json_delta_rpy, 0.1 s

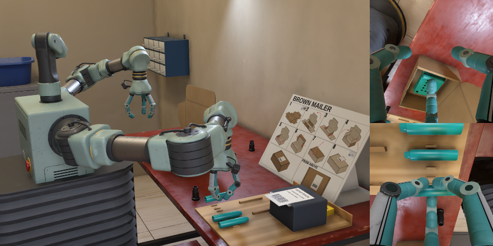R 413 -345 65, 0 0 -100, -81 59 0, 15, tips 0 -13 145, 11 4 144, -19 12 147. L 439 310 171, 0 0 -100, 55 83 0, 67, tips 0 41 144, 36 -20 144, -36 -20 144. Base. Camera -209 -1326 604, 44 86 -26, 88 -47 -3

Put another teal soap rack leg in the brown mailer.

{"right": {"position": {"x": -0.1, "y": 0.2, "z": 12.7}, "grip": 0.00}}
